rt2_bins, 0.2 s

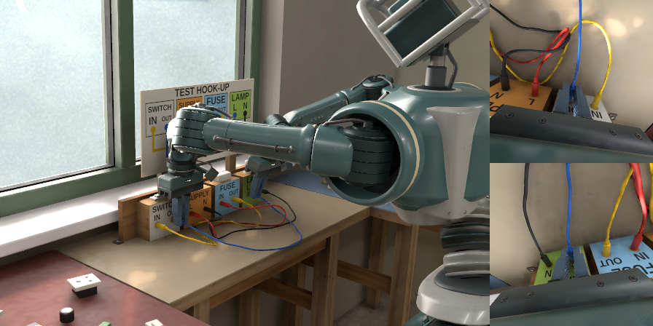R 570 -149 46, 31 0 -95, 1 100 0, 10. L 573 147 44, 3 -1 -100, 0 100 -1, 10. Base. Camera -407 1124 554, 60 -76 -25, -78 -63 3

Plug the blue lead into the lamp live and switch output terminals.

0 131 128 129 128 125 128 255 131 128 128 128 127 128 255 128 128 128
